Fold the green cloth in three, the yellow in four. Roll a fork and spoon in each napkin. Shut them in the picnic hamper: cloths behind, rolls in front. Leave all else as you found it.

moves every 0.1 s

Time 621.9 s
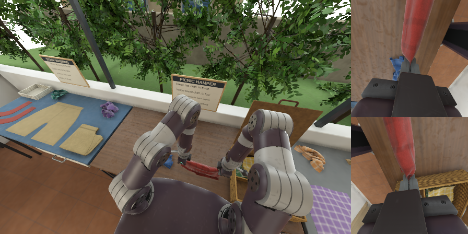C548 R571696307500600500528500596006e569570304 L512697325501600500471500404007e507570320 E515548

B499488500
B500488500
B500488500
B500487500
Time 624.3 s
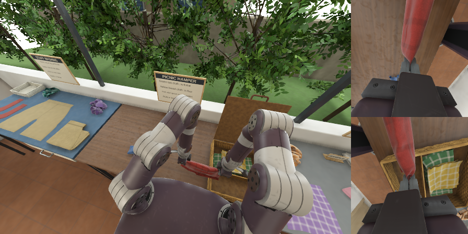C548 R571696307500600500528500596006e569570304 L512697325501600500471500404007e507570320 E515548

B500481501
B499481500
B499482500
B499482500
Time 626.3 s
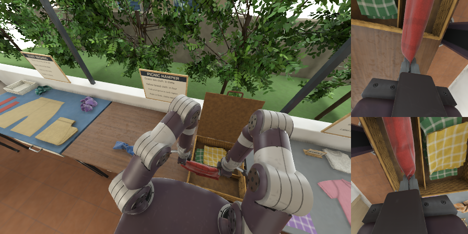C548 R571696307500600500528500596006e569570305 L512697325501600500471500404007e507570321 E515548

B500486500
B499486501
B499486501
B499487500
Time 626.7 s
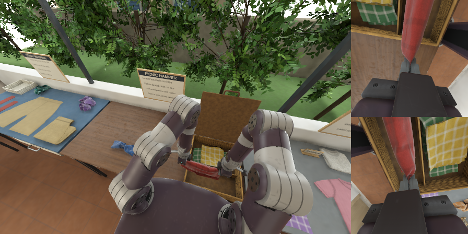C548 R571696307500600500528500596006e569570304 L512697325501600500471500404007e507570320 E515548

B500488500
B500488500
B500488500
B499489500
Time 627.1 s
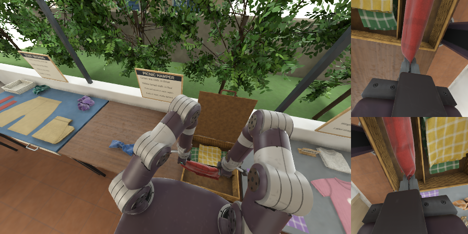C548 R571696307500600500528500596006e569570304 L512697325501600500471500404007e507570320 E515548

B499490500
B500490500
B500491500
B500492500
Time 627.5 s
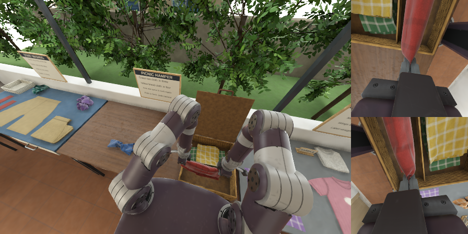C548 R571696307500600500528500596006e569570304 L512697325501600500471500404007e507570320 E515548

B500492500
B500492500
B499493500
B499494500
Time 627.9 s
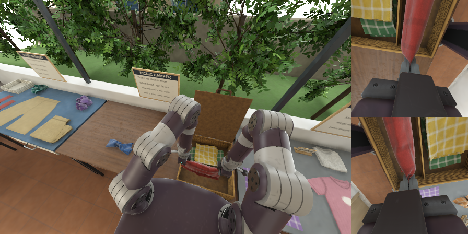C548 R571696307500600500528500596006e569570304 L512697325501600500471500404007e507570320 E515548

B500495500
B500495500
B500496500
B500497500
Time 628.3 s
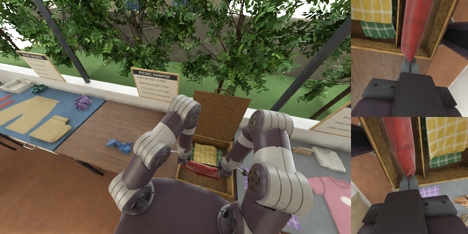C548 R571696307500600500528500596006e570570304 L512697325501600500471500404007e507570320 E515548

B500497500
hold
B500498500
hold
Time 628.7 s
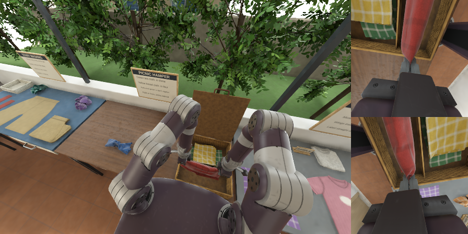C548 R571696307500600500528500596006e570570304 L512697325501600500471500404007e508570320 E515548

hold
hold
R504500499 L503501498
R509502498 L509503497
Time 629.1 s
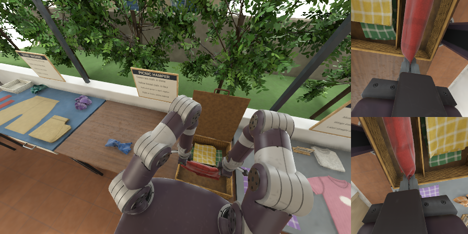C548 R572697307500600500528500596006e571570304 L513698324501600500471500404007e509570320 E515548

R515506497 L515507496500499500500
R518513498500499499500 L517513496
R513526501 L512526499
R506537504 L505538503500500500500
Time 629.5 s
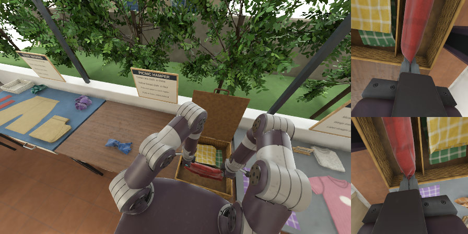C548 R578705308500600500527500596006e576576306 L519706325500600500472500404007e514577320 E515548

R501542504 L500544504
R499541503 L499542504
R498534500 L499534501
R499524499 L499524499
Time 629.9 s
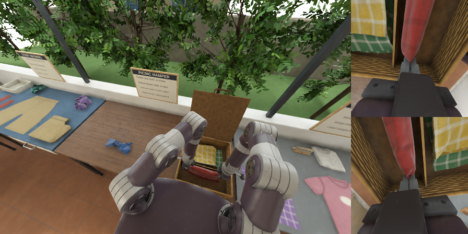C548 R578721308500600499528501596006e579593311 L519723325500600499472499404007e518594323 E515548

R499515499 L499515498
R499509499 L499509499
L499504500
hold
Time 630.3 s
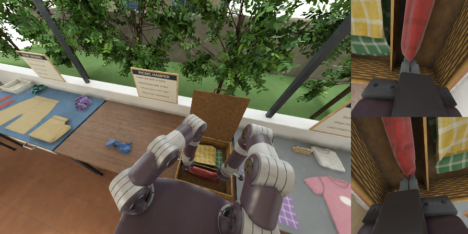C548 R578725309500600500528500596006e579599313 L519726325500600500472500404007e519599324 E515548

hold
R499499499
hold
hold
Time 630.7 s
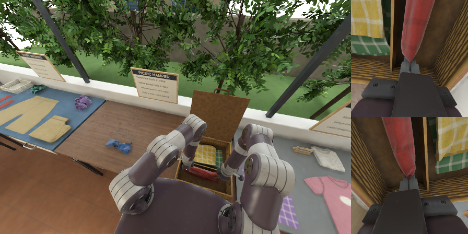C548 R578725309500600500528500596006e579599313 L519726325500600500472500404007e519599324 E515548

hold
L498499500
hold
hold
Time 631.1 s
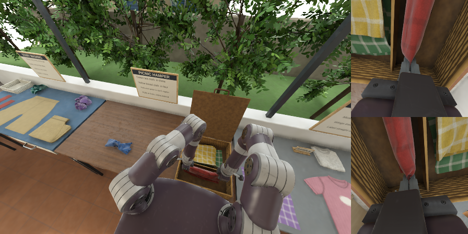C548 R578725309500600500528500596006e579599313 L519726326500600500472500404007e518598325 E515548

hold
R499500499 L499500498
R499501498 L498502497
R498503495498500501500 L497503495499500501500
R497504492497500501500 L497504493497500501500
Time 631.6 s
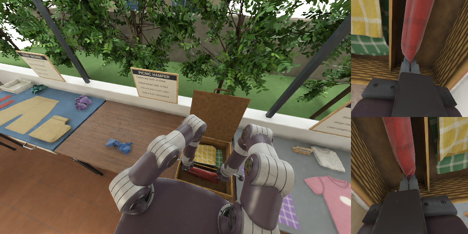C548 R578726308500600499528501596006e580599313 L519727325500600499472499404007e519599324 E515548

R496505488496500501500 L497505489495500501500
R495505485494500501500 L495505486494500501500
R495504485493500502500 L495504486494500501500
R495503487494500502500 L494504487494500502500
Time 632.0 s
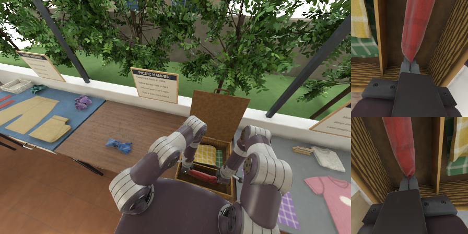C548 R577728303498600491528509596006e580602313 L518729320498600491472491404007e520602325 E515548

R497502491496500501500 L495503490
R497501494 L496502493497500501500
R498500496499500500500
hold
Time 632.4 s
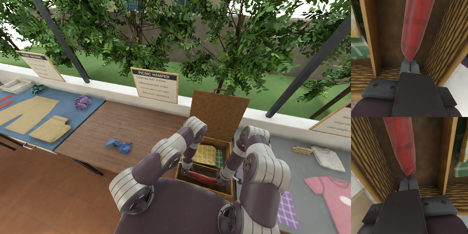C548 R576729300497599487527513595006e580603314 L516731317496599487473486405007e520603326 E515548

hold
L499499499
hold
hold
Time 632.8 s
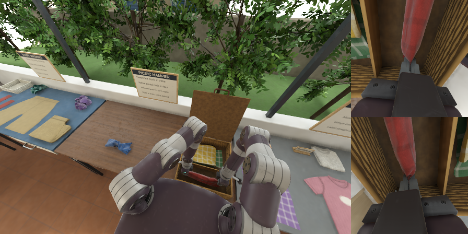C548 R576729300497599487527514595006e580603314 L516730317496599487473486405007e520603326 E515548

hold
hold
hold
hold
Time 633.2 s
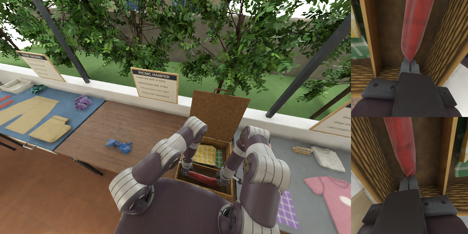C548 R576729300497599487527514595006e580603314 L516730317496599487473486405007e520603326 E515548

hold
hold
R498500498499500500500 L498500497
R498501496 L498501496499500500500
R497503493498500501500 L497503494498500500500
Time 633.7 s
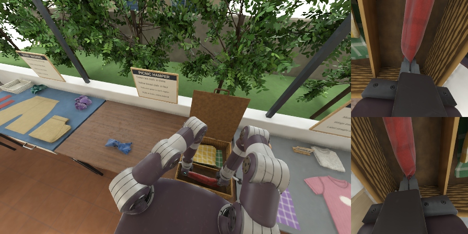C548 R576729300496599486527514595006e580604314 L516731316496599486473486405007e521604326 E515548

R497505491497500501500 L496505491497500501500
R496507490497500501500 L496507489496500501500
R496508490496500501500 L496508489496500501500
R497507491 L497507492
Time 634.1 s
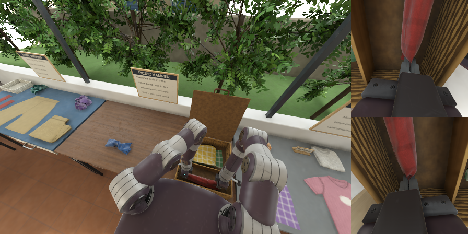C548 R575732296495598481527520594006e581608316 L515734313495598482473481406007e521607326 E515548

R498505493 L497505494498500500500
R498503496 L498503496499500500500
R498501497 L498501497
hold
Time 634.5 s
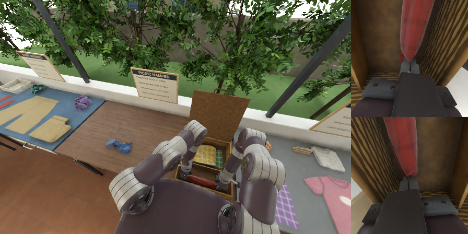C548 R574734294494598480527520594006e581610316 L515736311494598480473479406007e521609325 E515548

hold
L499500499
hold
hold
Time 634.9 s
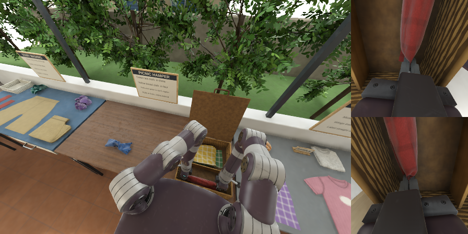C548 R574734294495598480527520594006e581610315 L515736311494598480473479406007e522609325 E515548

hold
hold
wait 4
R499499499500500500508 L498499499500500500507
hold
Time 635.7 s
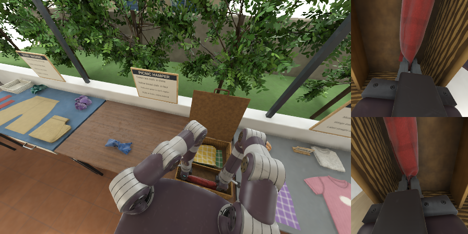C548 R574734294494598480527520594014e581610315 L515736311494598480473479406014e521609325 E515548

hold
hold
hold
hold
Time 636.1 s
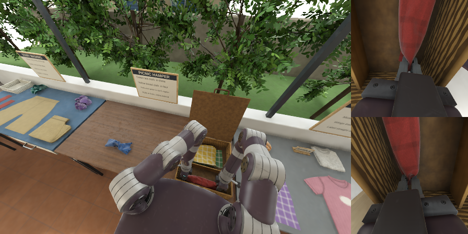C548 R574734294494598480527520594014e581610316 L515736311494598480473479406014e521609325 E515548

hold
hold
hold
hold
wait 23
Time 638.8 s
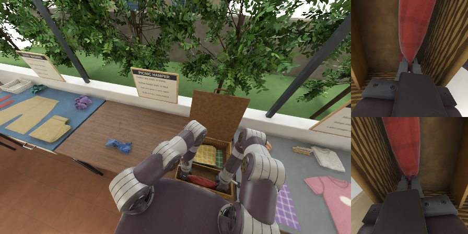C548 R574734294494598480527520594014e581610316 L515736311494598480473479406014e521609325 E515548

hold
hold
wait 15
R499499500500500500510 L499499499500500500510
hold
